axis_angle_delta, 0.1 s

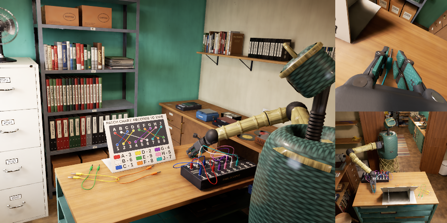R 836 -464 851, 69 -9 -71, -12 -99 0, 23. Camera -149 907 1575, 64 -72 -26, -74 -67 5

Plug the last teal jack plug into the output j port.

position: 0.0 0.0 0.0; rotation: -0.98 0.11 -0.15 0.1; gripper: 0.1
